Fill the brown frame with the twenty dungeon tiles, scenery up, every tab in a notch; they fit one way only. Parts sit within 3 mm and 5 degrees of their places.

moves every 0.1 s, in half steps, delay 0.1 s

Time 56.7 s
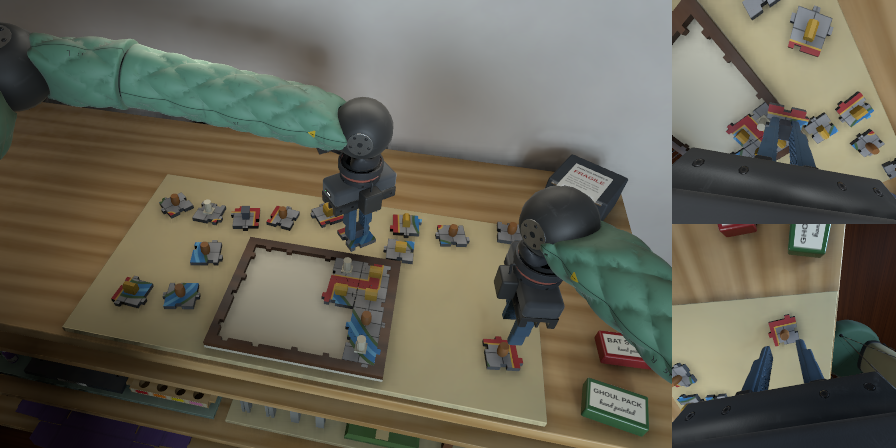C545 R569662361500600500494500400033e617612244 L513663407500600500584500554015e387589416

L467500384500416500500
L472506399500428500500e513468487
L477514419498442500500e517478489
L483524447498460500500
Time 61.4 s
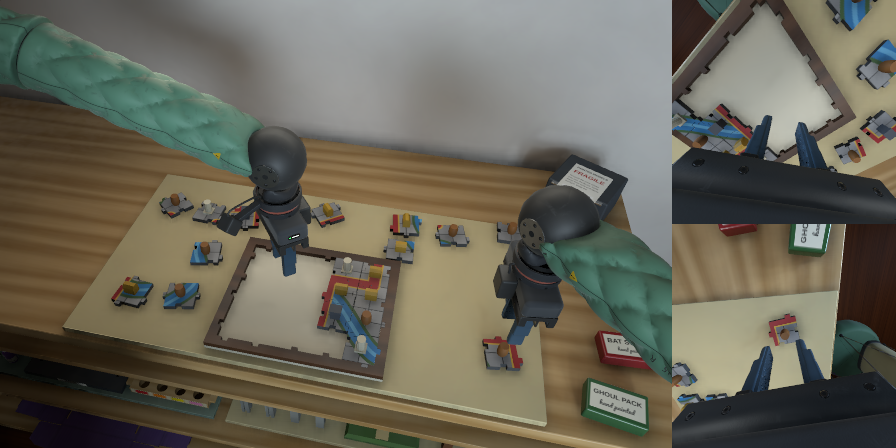C545 R569662361500600500494500400033e617612244 L480666397501600500448500585034e363572412

L394498589500406502500e409494486
L391498592500404502500e410496482
L391496592500404500500e415496479
L391496592500402500500e421498478
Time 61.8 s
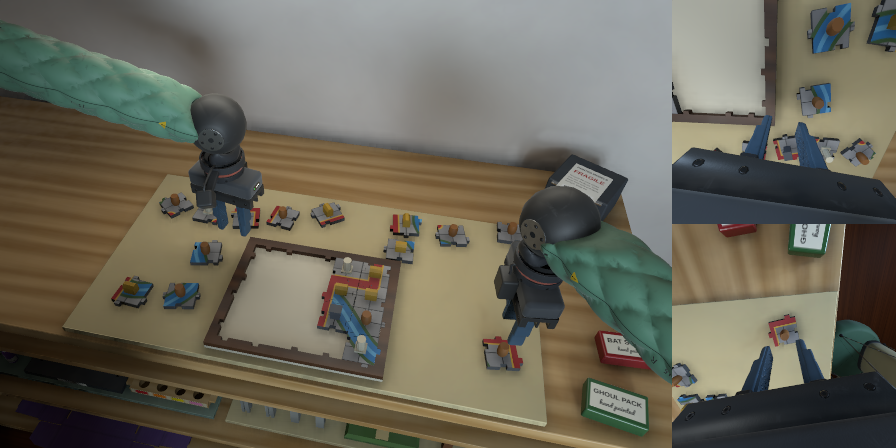C545 R569662361500600500494500400033e617612244 L457666417501600500404501529034e340569408

L389498590500404502500e429500478
L394502587500408502500e439502480
L406504579502416500500e450508485
L429510558502438502500e464526498
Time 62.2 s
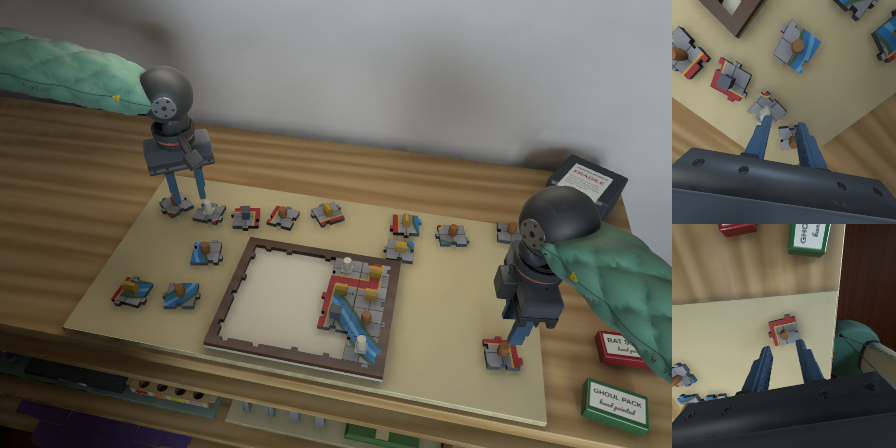C545 R569662361500600500494500400033e617612244 L434666437501600499408501460034e321568402

L450514538502458502500e472544508
L476512517500480500500
L490506506500494500500
L498500500
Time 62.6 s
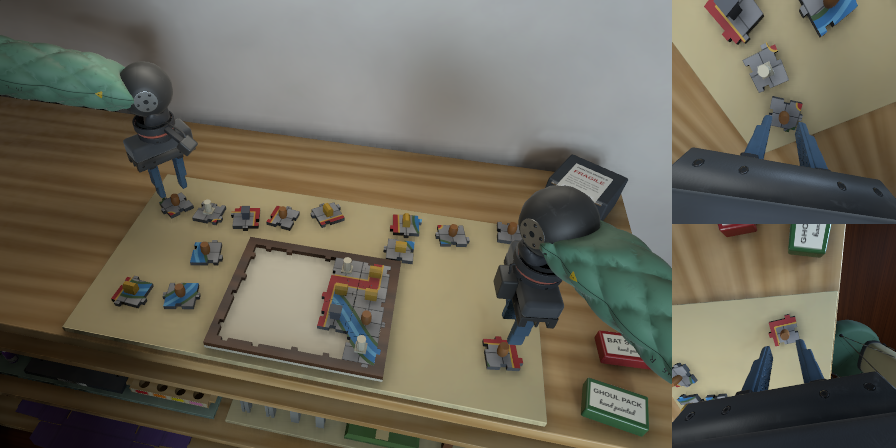C545 R569662361500600500494500400033e617612244 L425669445501600500423500437034e312574401

hold
hold
hold
hold
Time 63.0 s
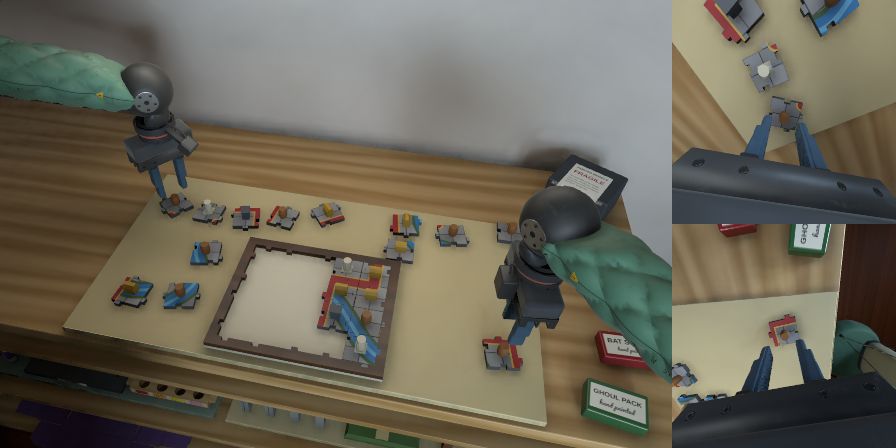C545 R569662361500600500494500400033e617612244 L425669445500600500423500437034e313574401

hold
L498508498
L498520498
L498530498
L498532500
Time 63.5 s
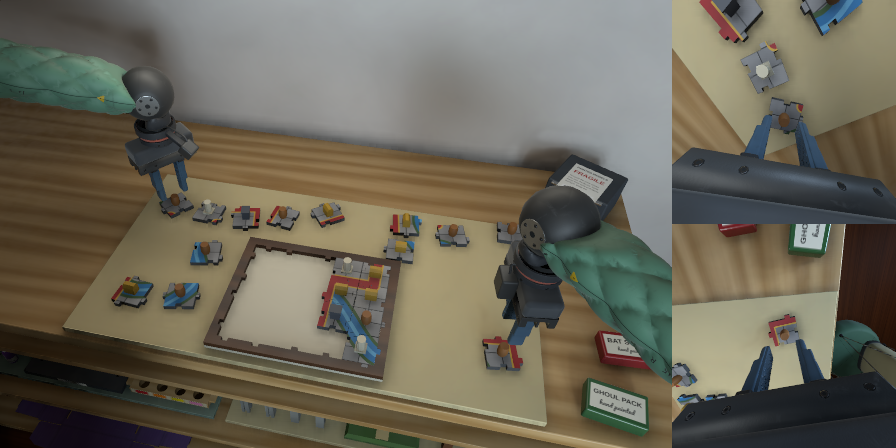C545 R569662361500600500494500400033e617612244 L425672444500600500423500437034e313575402

L498524500
L498514498
hold
hold
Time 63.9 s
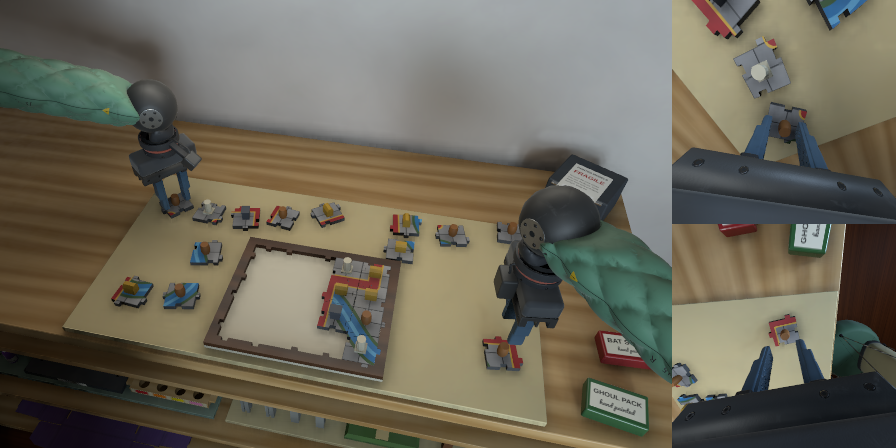C545 R569662361500600500494500400033e617612244 L425677445500600500423500437034e314578403

L496498499500500500466
hold
hold
hold
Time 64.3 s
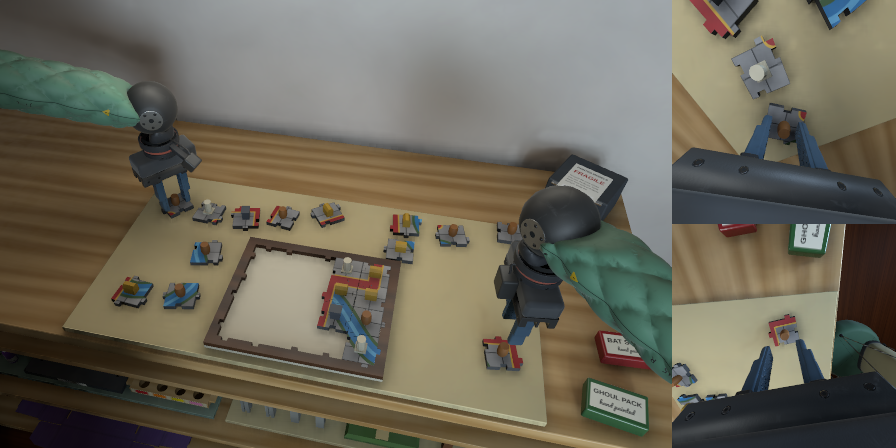C545 R569662361500600500494500400033e617612244 L425678444500600500423500437024e314578403

hold
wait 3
L498480500
L500458498
L506438491500506500500
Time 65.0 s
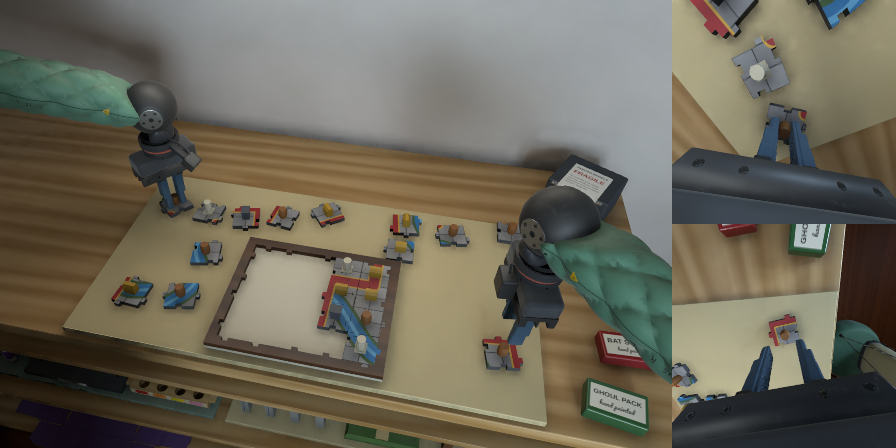C545 R569662361500600500494500400033e617612244 L425676445500600500423500437016e313577403

L515430479500516500500e512474494
L537450455500538500500e528480504
L563478432500558500500e547492517
L581494416500572500500e562500526
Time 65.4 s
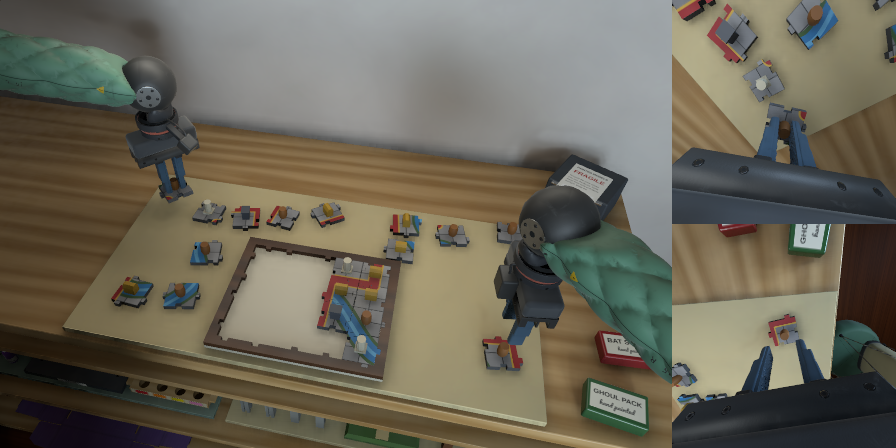C545 R569662360500600500494500400033e617612244 L430664440500600500414500449016e315572401

L586496411500580500500e570504528
L588498403500586498500e577506530
L586498403500582498500e582508529
L587496405498582500500e586510530
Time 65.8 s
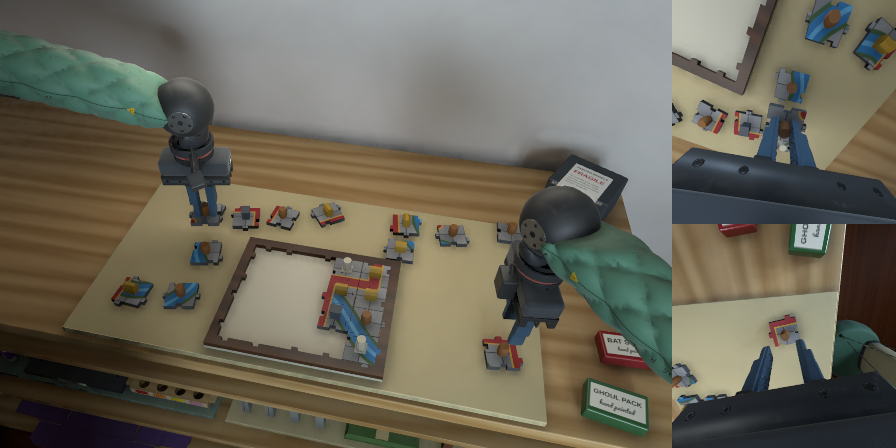C545 R569662361500600500494500400033e617612244 L448664420500600500400499506016e328571406

L588498403498584500500e596514528
L590498403500584498500e601512525
L590498403500584498500e606514522
L587496405498582500500e607518518
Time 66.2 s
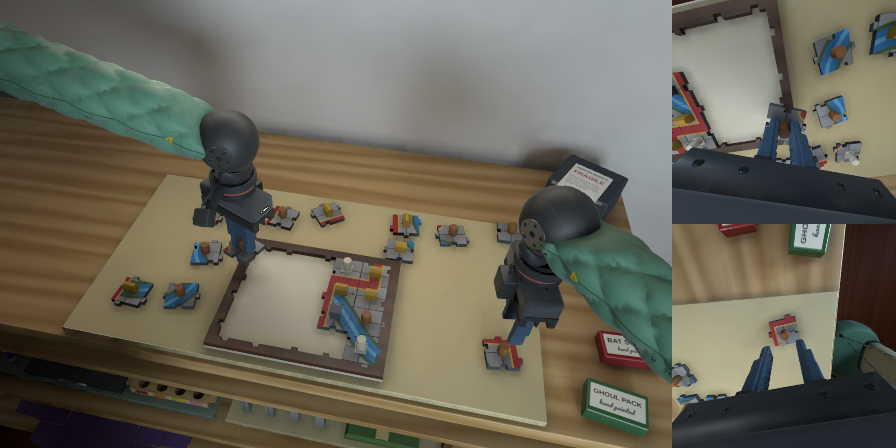C545 R569662361500600500494500400033e617612244 L468664399500600501423500564016e348571410

L585496406498582500500e609522515
L585498406500582498500e615524510
L585500406500580498500e618528506
L574506418500570500500e606530503
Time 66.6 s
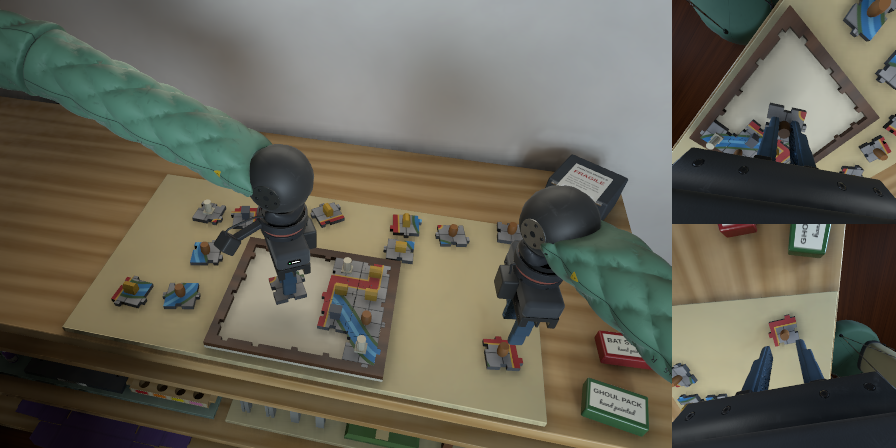C545 R569662361500600500494500400033e617612244 L488664379500600500476500597016e371574413

L557514437498554500500e586530501
L536526459498536498500e561532502
L515532481500516498500e534532506
L502528492500506498500
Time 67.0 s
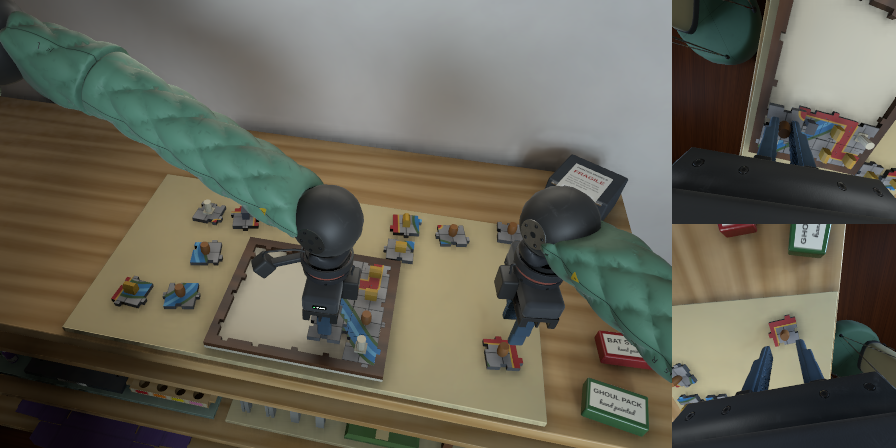C545 R569662361500600500494500400033e617612245 L501668365500600500518500598016e389578413

L499522496
L498512498
L498504500
hold
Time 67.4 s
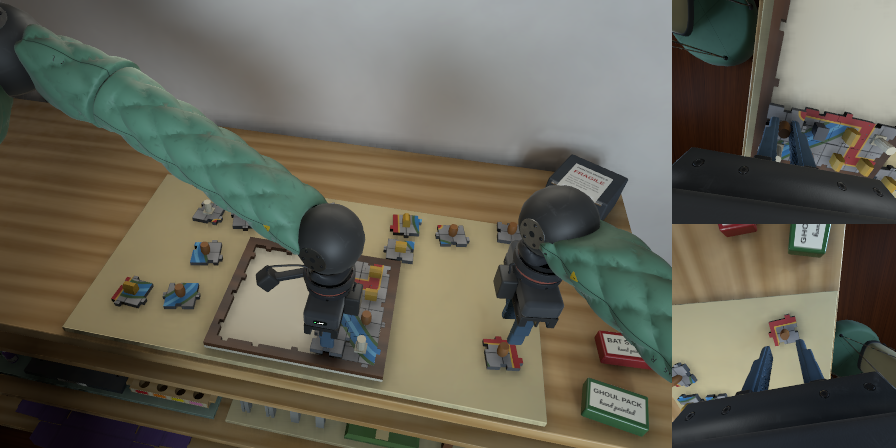C545 R569662361500600500494500400033e617612244 L502673364500600500521500598016e391582413

hold
hold
L496500499
L496502499502500502500
L496502499502498502500
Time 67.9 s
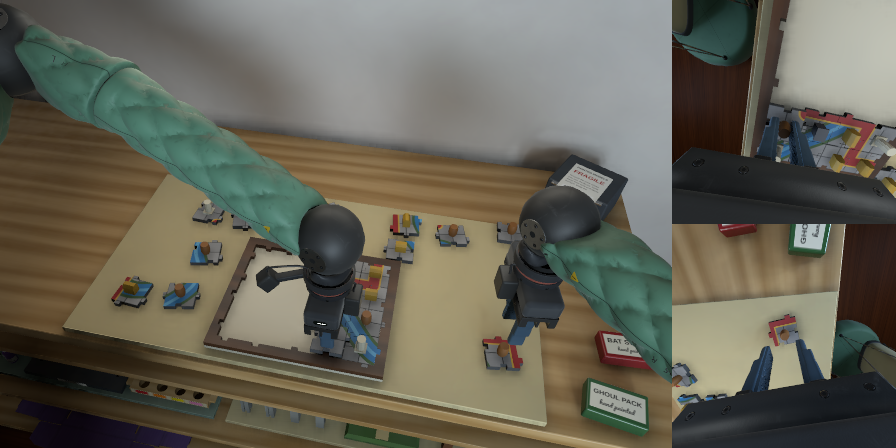C545 R569662361500600500494500400033e617612244 L502673364500600500521500598016e391582414

hold
hold
L498500498500504500500
L498500498500502500500
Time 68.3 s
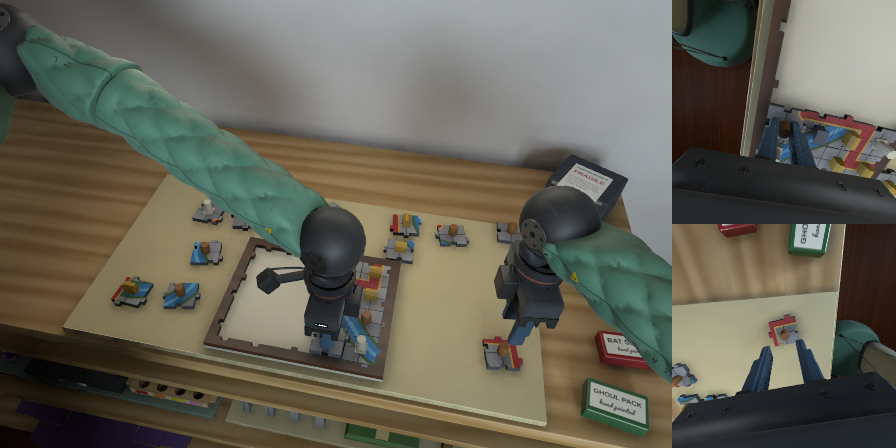C545 R569662361500600500494500400033e617612244 L501674364499600501520500598016e392582413

L500500498500496500500
L500500500500498498500
L498500502500504498500
L496500499
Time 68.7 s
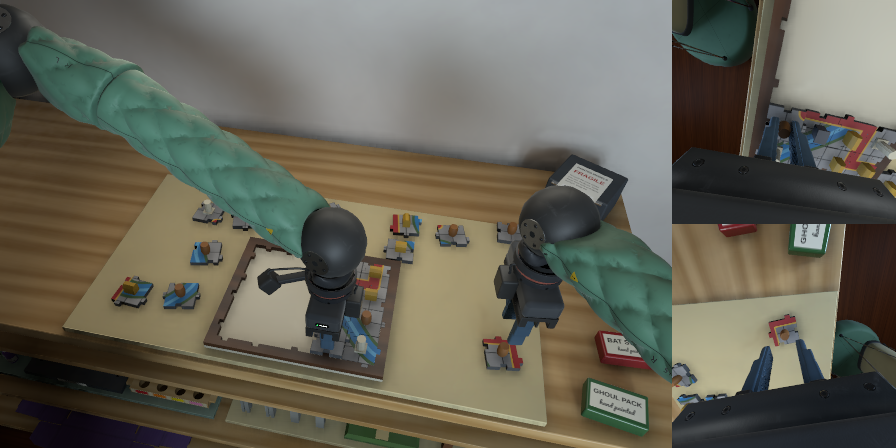C545 R569662361500600500494500400033e617612245 L502674364499600500520500598016e392582413

L497504497500498500500
L497506497
L498506500
hold
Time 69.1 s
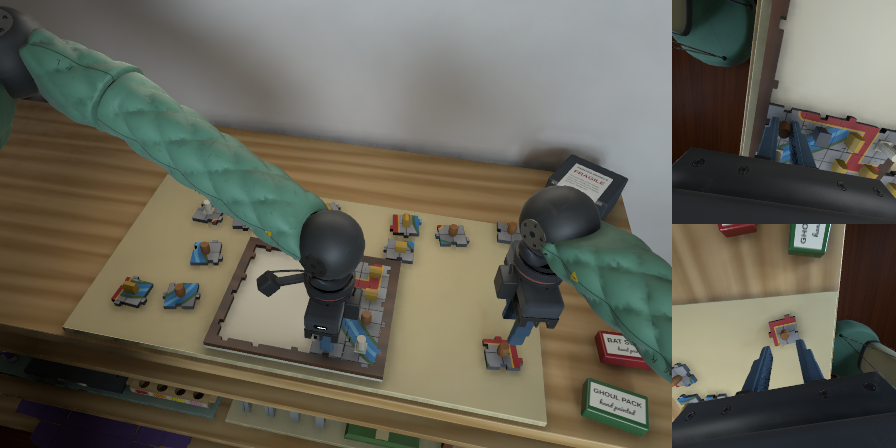C545 R569662361500600500494500400033e617612244 L501676364500600500520500598016e392583414

hold
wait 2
L498498498500500500510
L498498498500500500509
hold
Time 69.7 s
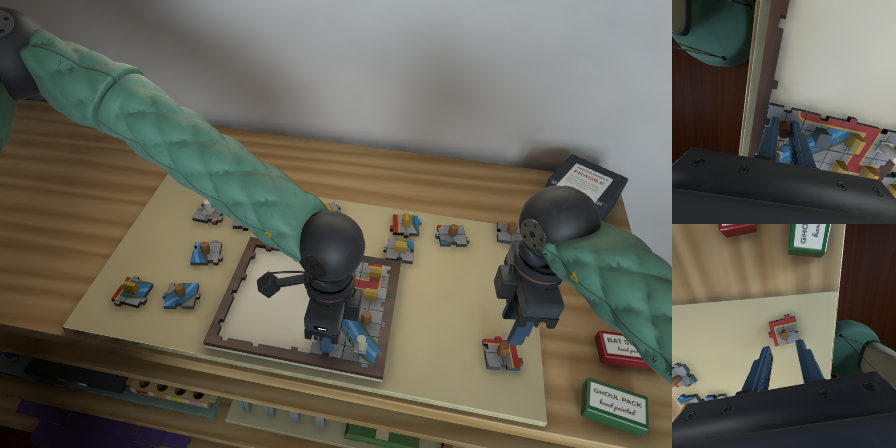C545 R569662361500600500494500400033e617612245 L502676364500600500520500598016e392583414

hold
L498490500500500500509
L498476500
L496460499
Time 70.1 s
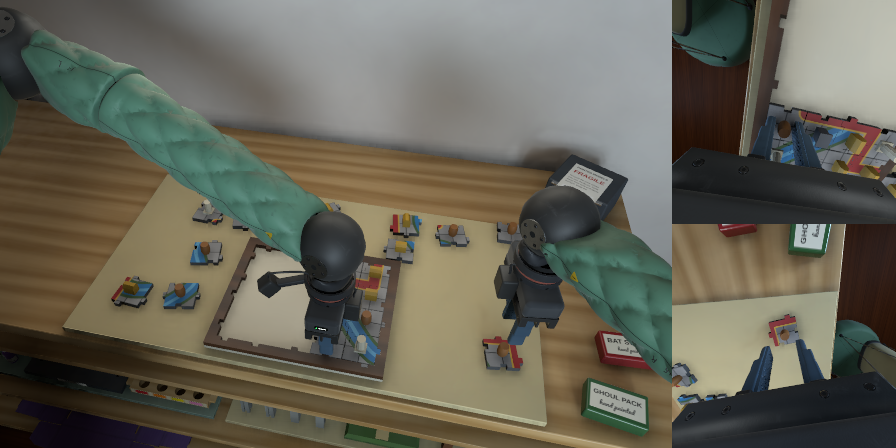C545 R569662361500600500494500400033e617612245 L502676364499600500520500598025e392583414

L496448499
L487454511
L472472533e464494504
L452488557500502500500e440504511
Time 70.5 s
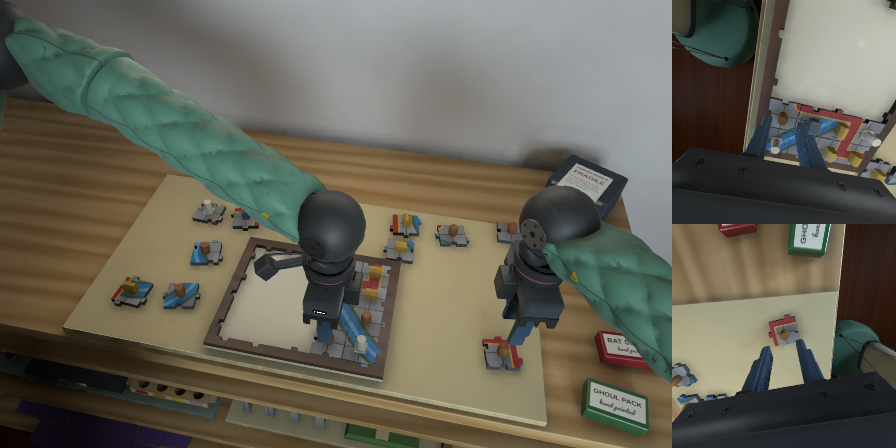C545 R569662361500600500494500400033e617612245 L501667365499600500520500598034e388579413

L432494581e414516515
L422498593500502500500e402524515
L419498596500502500500e404522509
L416498600500502500500e401522504
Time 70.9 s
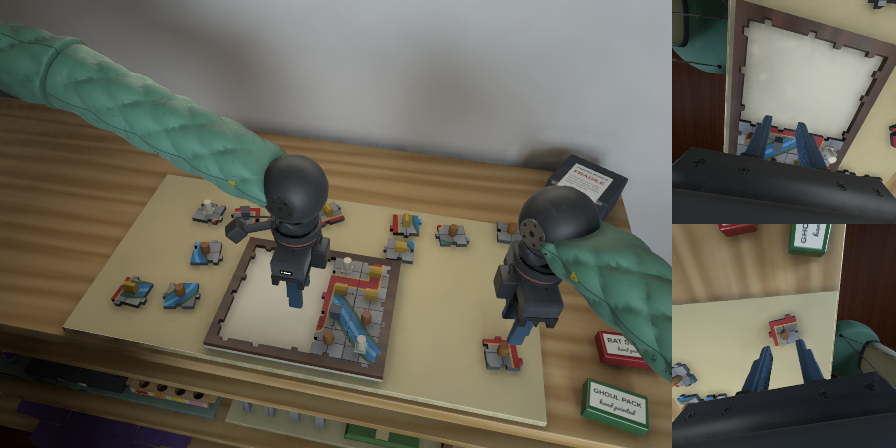C545 R569662361500600500494500400033e617612245 L488666381500600500521500598034e370580415

L418498598500502500500e405522501
L420498599500502500500
L420498599
L416498600502502500500
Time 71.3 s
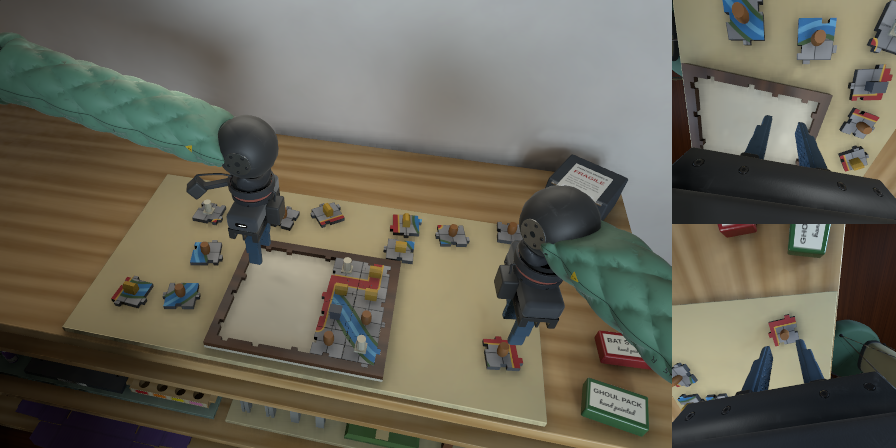C545 R569662361500600500494500400033e617612244 L470666404500600500523500597034e347584415

L418496598e433518489
L421498595500502500500e439518488
L424500591500502500500e447522490
L436508576
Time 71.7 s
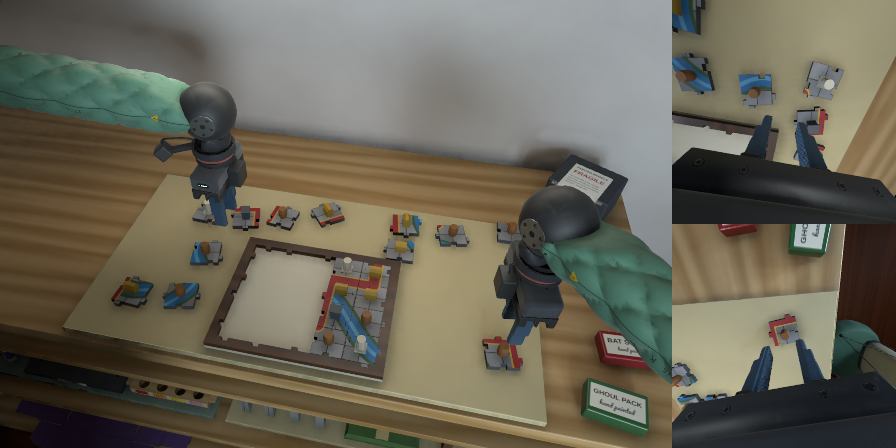C545 R569662361500600500494500400033e617612244 L453666426500600500524500597034e328588412

L455514553502502500500
L473514531
L489508512
hold
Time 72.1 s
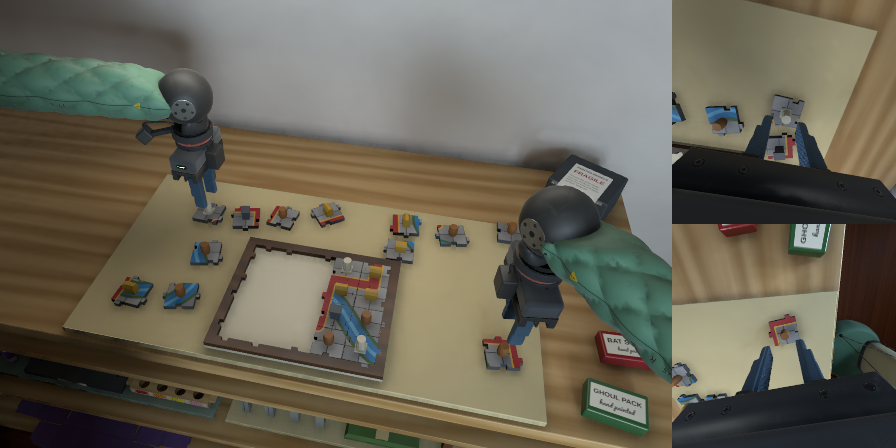C545 R569662361500600500494500400033e617612244 L443669439500600500526500597034e321592411

L498500498
hold
hold
hold
L498506500
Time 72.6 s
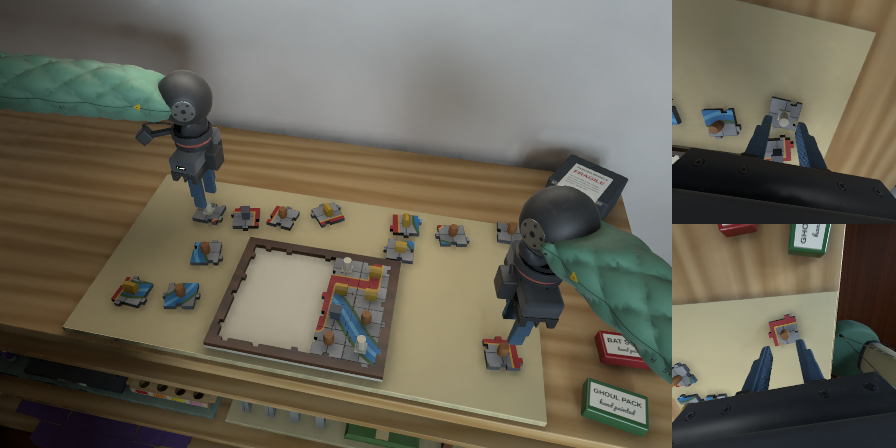C545 R569662361500600500494500400033e617612244 L442669439500600500526500597034e320593411

L498516500
L498522498
L497522497
L496516499
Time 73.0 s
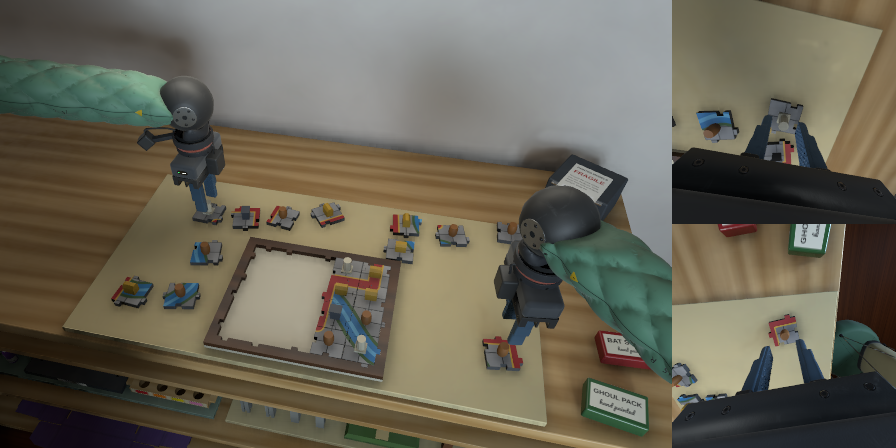C545 R569662361500600500494500400033e617612244 L442673439500600500526500597034e321594411

L498510500
hold
hold
L498498498500500500466
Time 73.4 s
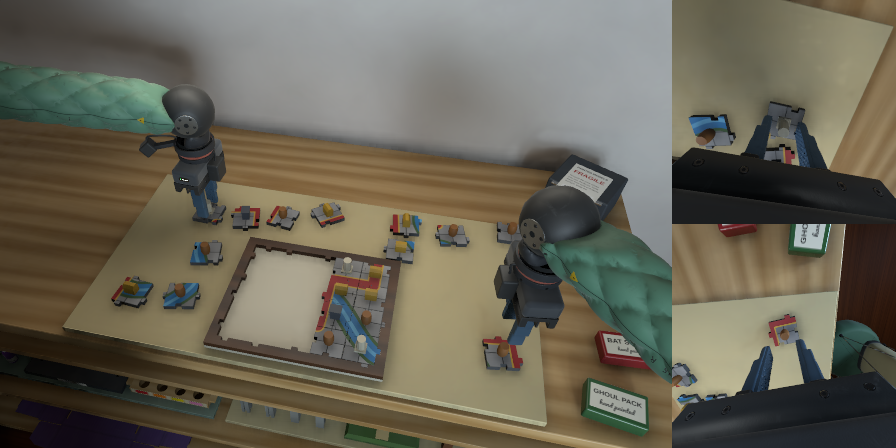C545 R569662361500600500494500400033e617612244 L442676439500600500526500597034e321596412

hold
hold
hold
hold
